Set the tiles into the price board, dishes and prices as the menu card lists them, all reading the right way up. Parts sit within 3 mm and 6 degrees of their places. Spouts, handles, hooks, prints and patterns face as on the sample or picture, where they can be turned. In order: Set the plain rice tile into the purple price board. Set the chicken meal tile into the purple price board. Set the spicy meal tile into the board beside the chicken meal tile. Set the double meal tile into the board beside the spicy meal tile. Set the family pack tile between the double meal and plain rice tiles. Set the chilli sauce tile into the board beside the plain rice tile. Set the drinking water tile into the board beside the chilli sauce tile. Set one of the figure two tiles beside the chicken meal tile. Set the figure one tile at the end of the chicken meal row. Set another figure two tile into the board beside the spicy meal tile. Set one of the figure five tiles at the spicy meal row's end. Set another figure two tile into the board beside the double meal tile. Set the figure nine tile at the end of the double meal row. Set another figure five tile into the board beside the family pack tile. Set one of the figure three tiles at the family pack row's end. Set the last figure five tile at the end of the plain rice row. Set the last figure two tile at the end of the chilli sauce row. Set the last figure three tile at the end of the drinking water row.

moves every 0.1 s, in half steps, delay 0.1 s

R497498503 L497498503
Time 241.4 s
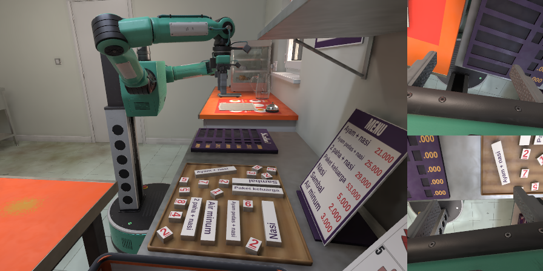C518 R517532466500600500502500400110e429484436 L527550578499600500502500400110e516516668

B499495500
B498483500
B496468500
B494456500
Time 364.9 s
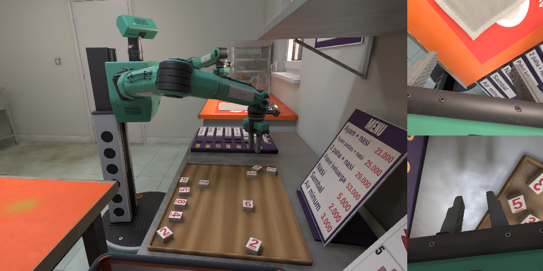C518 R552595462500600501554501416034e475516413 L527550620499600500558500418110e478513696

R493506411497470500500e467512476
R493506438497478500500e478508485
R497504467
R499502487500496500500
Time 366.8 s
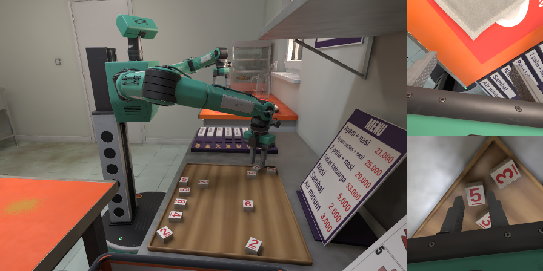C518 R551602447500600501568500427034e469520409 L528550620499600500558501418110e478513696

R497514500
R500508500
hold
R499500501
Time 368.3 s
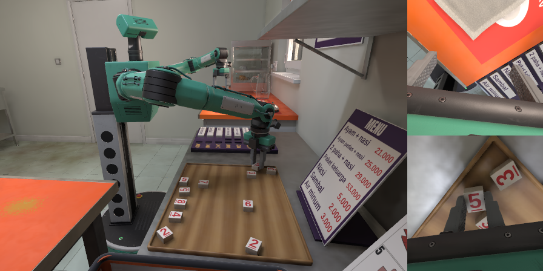C518 R551600447500600501568500427027e469519409 L528550620499600500558501418110e478513696

R501462533500508500500
R501474559500518500500
R503486582500526500500e540486528
R504494601500534500500e553486538
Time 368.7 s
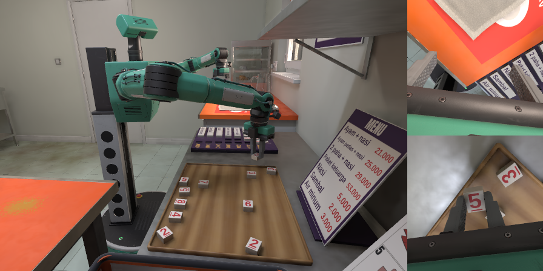C518 R552593456500600501560500420027e473516412 L527549620499600500558501418110e478513696

R505496611500540500500e561488547
R503498613500542500500e564492553
R503498613500544500500e561490555
R504500612501544499500e561492561
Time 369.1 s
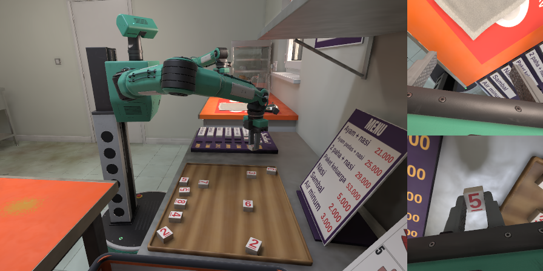C518 R553593480500600500535500406027e486514423 L528550620499600500558501418110e478513696

R504502612501542499500e562490568
R504506606500542500500
R503508596500538500500
R502510575501530499500
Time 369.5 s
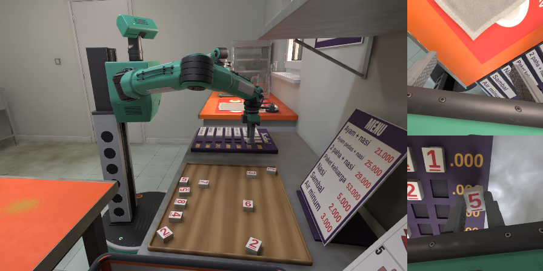C518 R554594504500600500503500400027e498512437 L528550620499600500558500418110e478513696

R501510554501522499500
R501506530
R500504511
hold
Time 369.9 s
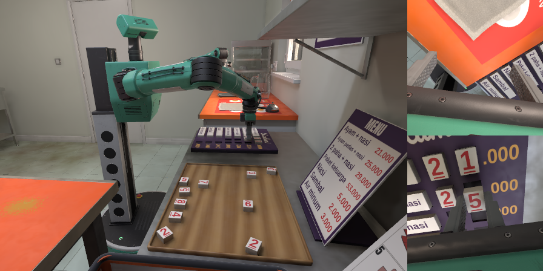C518 R555596514500600500490500400027e502513442 L528550620499600500558500418110e478513696

R497500500500502500500
hold
hold
hold
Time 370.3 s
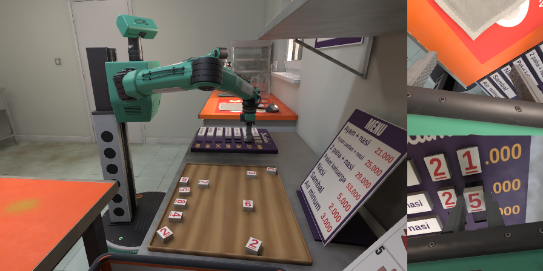C518 R555597514500600500489500401027e502513442 L527550620499600500558500418110e478513696

hold
R499498496
hold
hold
hold
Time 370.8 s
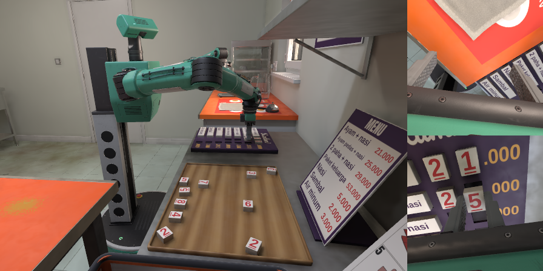C518 R555597513500600500489500401027e502513442 L527550620499600500558500418110e478513696

R499508499
R500518500
R500520500e507506510
R497516500
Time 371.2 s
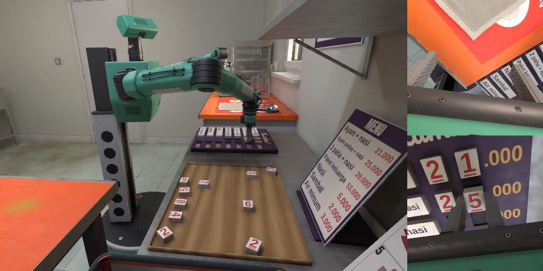C518 R555599514500600500489500401027e502515442 L527550620499600500558500418110e478513696

R497512500
R497510500
R499504499
hold
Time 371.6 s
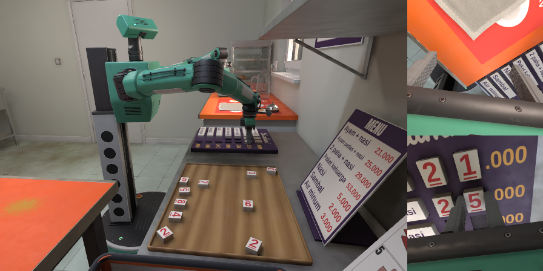C518 R555602514500600500489500401027e503515443 L527550620499600500558500418110e478513696

hold
R499500499500500500510
R499500499500500500507
hold
hold
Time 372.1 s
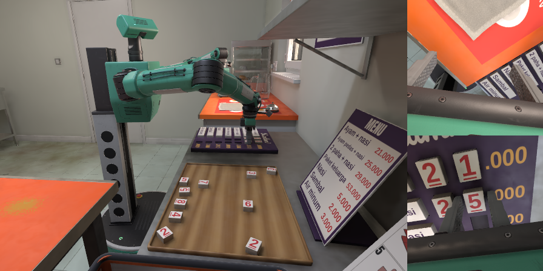C518 R555602513500600500489500401034e502516443 L528550620499600500558500418110e478513696

R497498500
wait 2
R499492499
R499484499
R497474500
